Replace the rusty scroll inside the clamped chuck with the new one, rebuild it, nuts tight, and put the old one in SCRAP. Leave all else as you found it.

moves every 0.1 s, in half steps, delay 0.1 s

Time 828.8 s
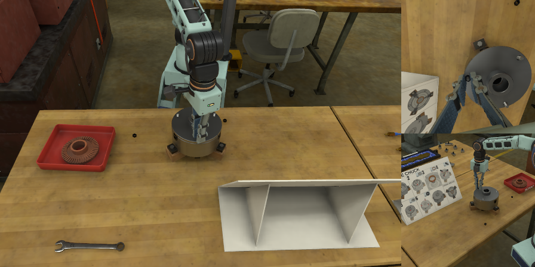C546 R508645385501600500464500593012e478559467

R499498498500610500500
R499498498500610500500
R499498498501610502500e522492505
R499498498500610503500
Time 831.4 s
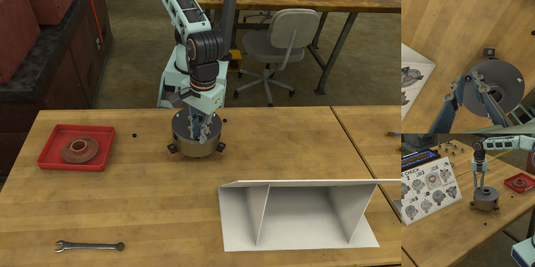C546 R507645385500600500415500552020e473562465

R500500500500390500500e468522487
R500502500500390500500
R500502500502390499500
R500500500501390502500e472528485
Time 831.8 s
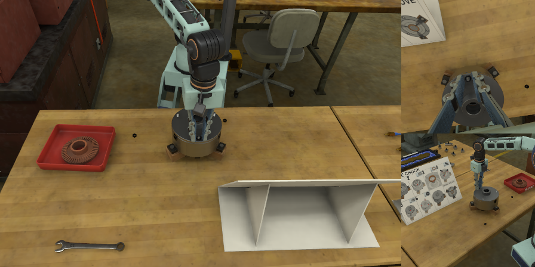C546 R507645385500600500404500472020e466566463

R500500500501390502500
R500502500500390500500
R500500500500392500500e473530483
R498500501500392500500
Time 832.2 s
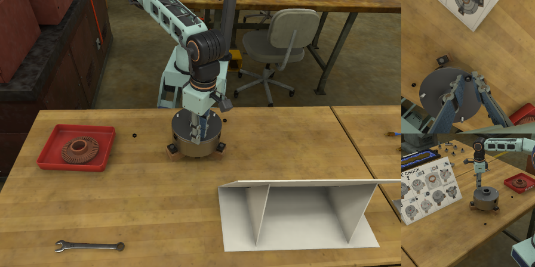C546 R507645385500600500456500410020e460572459

R500502500500390500500
R500502500500388500500e480536480
R501500502501388502500
R500500500501392502500
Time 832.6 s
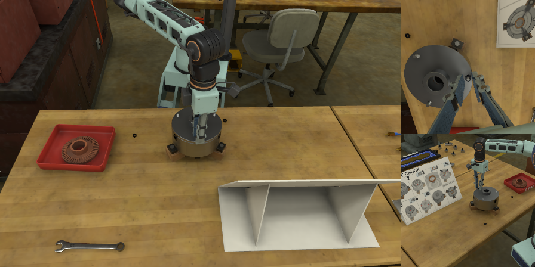C546 R507645385500600500536500407020e455579456

R503500500500400500480e486532483
R502500499502438499500
hold
R500500500500500500500
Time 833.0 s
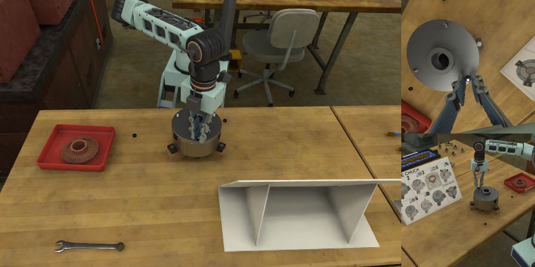C546 R507645385500600500586500450013e452586453

hold
hold
hold
R500500500498508501500
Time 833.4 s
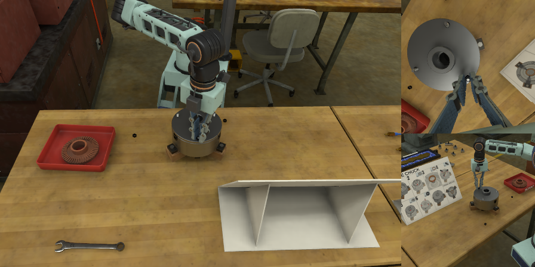C546 R507645385500600500587500450012e452586453

R500500500498546501500
R500500500500586500500
R500500500500604500500e514472514
R500500500500606500500
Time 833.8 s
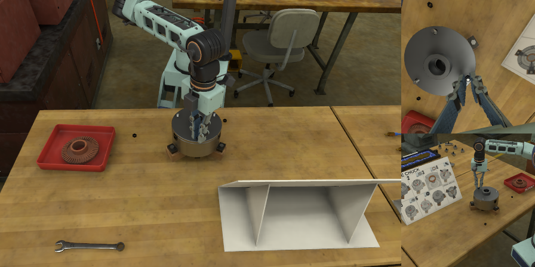C546 R507645385500600500565500424012e454582454

R500500500500608500500
R500500500500608500500e521468516
R500500500501606502500
R500500500501608502500e524472513
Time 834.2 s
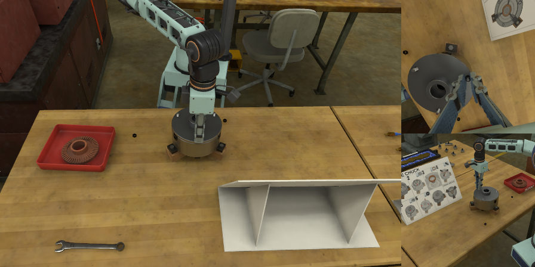C546 R507645385501600500481500402012e459574459

R500500500498608501500
R500500500498606501500e526472515
R500500500500608500500
R500498500500608500500
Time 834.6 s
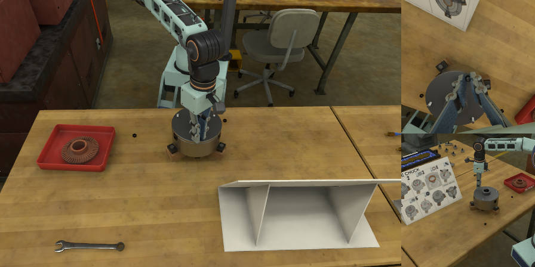C546 R507645385500600500416500446012e465568462

R500498500500608500500e529478512
R500498500500608500500
R500498500500606500500
R500498500501606502500e528482508
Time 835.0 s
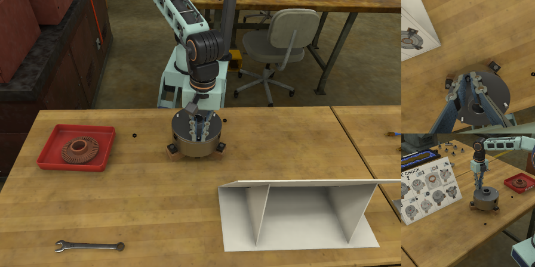C546 R507645385501600500401501514012e469564464

R500498500501608502500
R500498500500608500500
R500498500498606501500e526486509
R500498500498602501500
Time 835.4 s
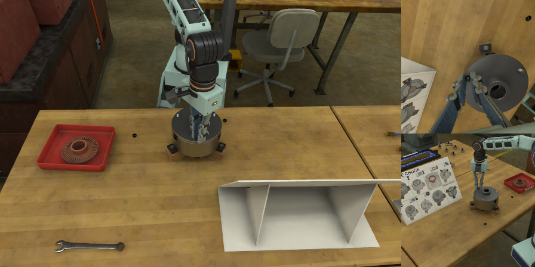C546 R507645385501600500450500587012e477560466

R500498500500578500500
R500498500500556500500
R500498500500544500500
R500498500500542500500
